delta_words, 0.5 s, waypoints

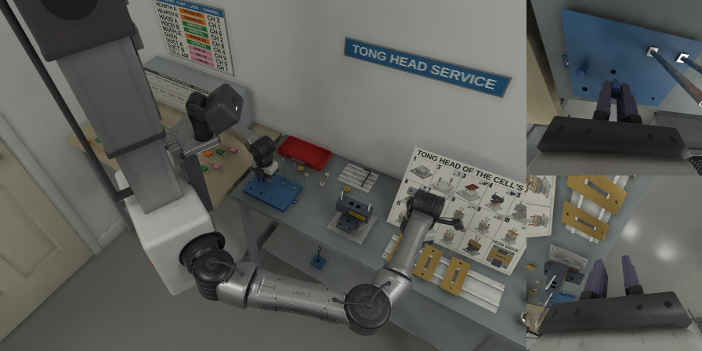R 364 1010 615, 0 100 0, 8 0 -100, 26. L -85 1145 1014, 0 100 0, 82 0 -57, 13. Base. Camera 1215, -6 74 67, 100 8 0

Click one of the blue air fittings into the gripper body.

R right 0 L right 113 up 51 near 150 tipaway 0 close 13 B500500500
